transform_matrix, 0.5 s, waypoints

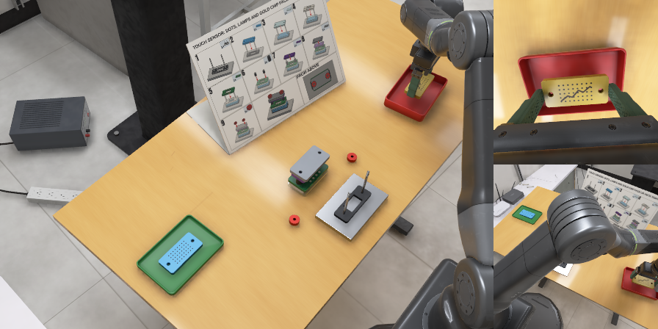R 478 -531 842, 0 0 -100, -11 99 0, 98. Base. Camera 133 565 1863, 40 -45 -80, -75 -66 0
matrix: -0.994 -0.110 -0.001 0.478 -0.110 0.994 0.000 -0.531 0.001 0.000 -1.000 0.842; gripper: 0.098
base: 0.000 0.000 0.000

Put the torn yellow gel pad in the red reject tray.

matrix: -0.994 -0.110 -0.001 0.479 -0.110 0.994 0.001 -0.534 0.001 0.001 -1.000 0.811; gripper: 0.094
